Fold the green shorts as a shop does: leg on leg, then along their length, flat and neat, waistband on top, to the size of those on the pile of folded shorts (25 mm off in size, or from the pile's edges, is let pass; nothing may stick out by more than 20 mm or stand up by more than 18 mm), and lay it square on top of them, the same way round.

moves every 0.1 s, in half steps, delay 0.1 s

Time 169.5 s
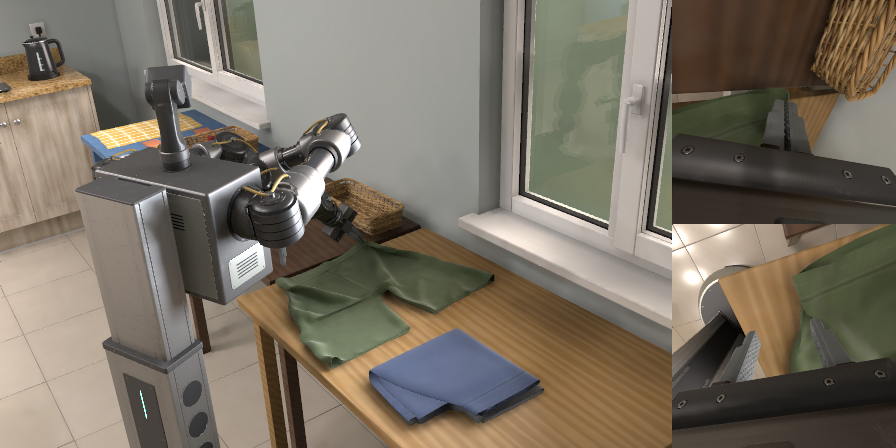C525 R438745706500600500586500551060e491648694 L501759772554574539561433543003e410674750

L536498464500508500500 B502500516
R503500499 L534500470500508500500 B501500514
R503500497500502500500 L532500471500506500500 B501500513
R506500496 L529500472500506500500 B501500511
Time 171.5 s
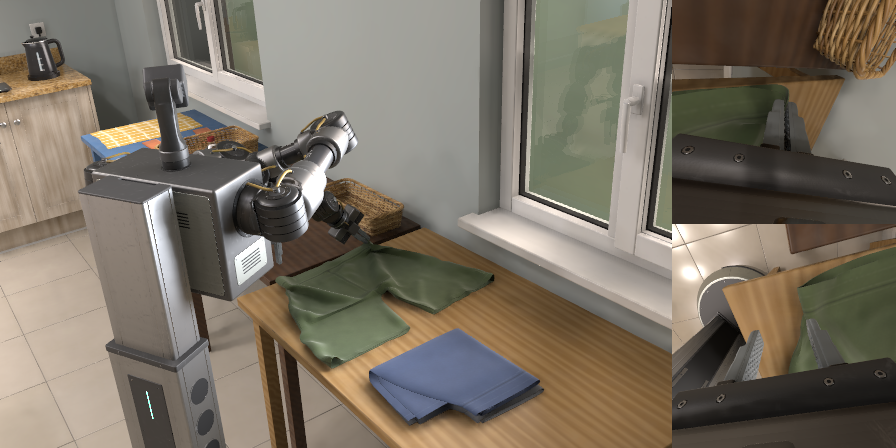C525 R436746710500600500584500555052e489649702 L507759767556574537562433540003e412677742

R523532530
R521532525
R515536516
R509538512
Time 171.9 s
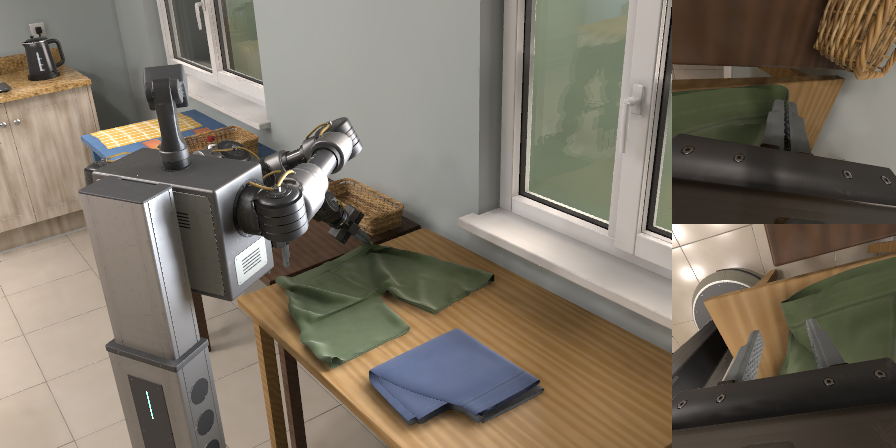C525 R441753716500600500584500555052e492655701 L507759767556574537562433540003e412677742

R504540506
R503544503
R502546501
R502546501
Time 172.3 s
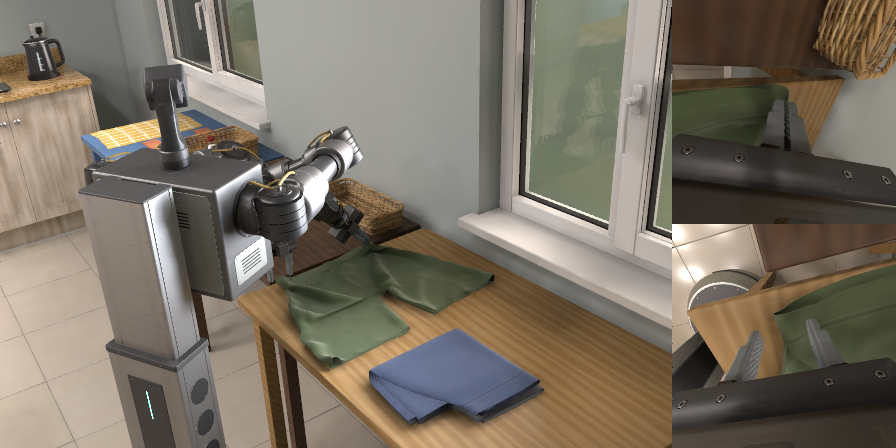C525 R442761717500600500584500554052e492660702 L507759767556574537562433540003e412677742

R502540501
R500530500
R500516500
hold
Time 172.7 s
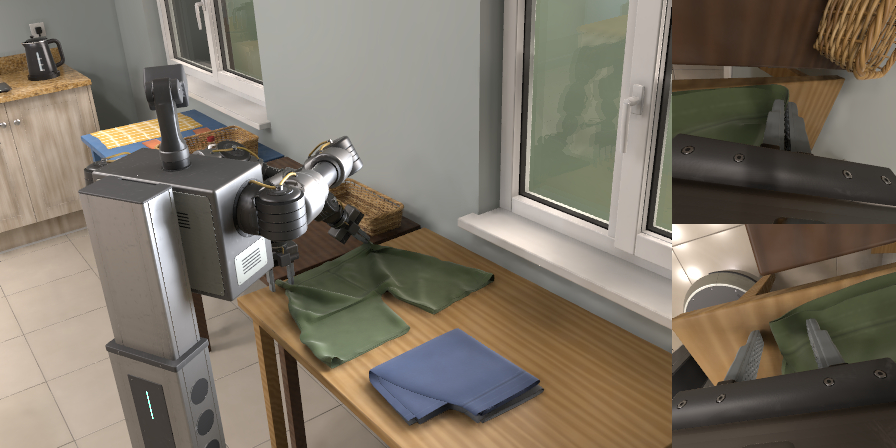C525 R442768717500600500584500554052e491666702 L507759767556574537562433540003e412677742

hold
hold
R509504505500500500476
R516504510
R516504508
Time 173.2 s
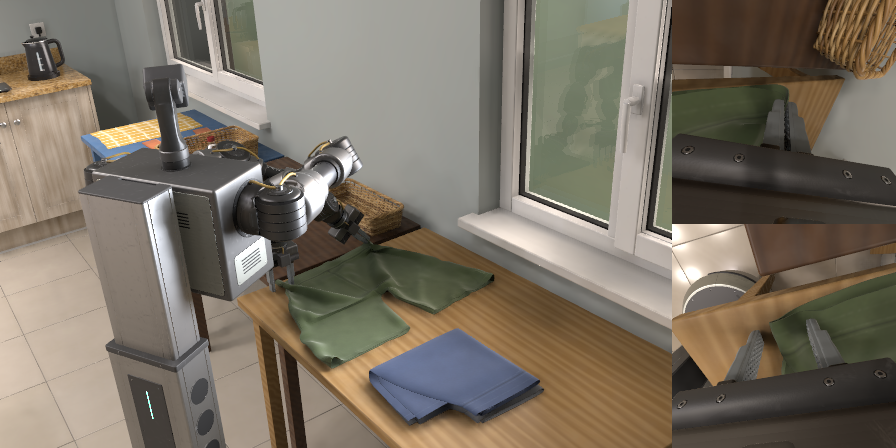C525 R442768717500600501584499555052e491666702 L507759767556574537562433540003e412677742

R508504503497500501500
hold
hold
hold
